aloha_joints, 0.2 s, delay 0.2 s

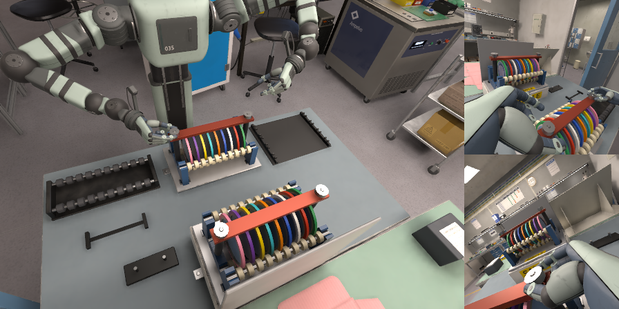R joints 64 74 82 130 -24 17 -30, 479 -127 182, 30 95 -13, 95 -30 -1, 12, tips 12 22 104, 13 55 106, 6 38 52, -8 36 47. L joints 156 58 7 114 -11 -35 -15, 453 181 264, -28 -80 -53, -94 33 0, 34, tips 13 -8 104, 13 -71 105, 6 -36 62, -8 -33 55. Torso joints 765. Base. Camera 1009 -220 734, -55 32 -77, 41 91 9
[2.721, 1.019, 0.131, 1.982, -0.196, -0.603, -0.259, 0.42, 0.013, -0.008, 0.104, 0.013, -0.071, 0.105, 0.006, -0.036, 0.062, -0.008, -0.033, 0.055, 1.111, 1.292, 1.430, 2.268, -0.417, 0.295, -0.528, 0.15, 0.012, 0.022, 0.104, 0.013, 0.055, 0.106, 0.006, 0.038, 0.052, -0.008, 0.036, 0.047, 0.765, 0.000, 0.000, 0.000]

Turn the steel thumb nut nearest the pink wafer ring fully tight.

[2.721, 1.019, 0.131, 1.983, -0.196, -0.602, -0.259, 0.42, 0.013, -0.007, 0.104, 0.013, -0.071, 0.105, 0.006, -0.036, 0.062, -0.008, -0.034, 0.055, 0.987, 1.174, 1.410, 2.383, -0.774, 0.639, -0.831, 0.00, 0.018, 0.060, 0.084, 0.021, 0.016, 0.081, 0.006, 0.038, 0.053, -0.008, 0.036, 0.047, 0.765, 0.000, 0.000, 0.000]
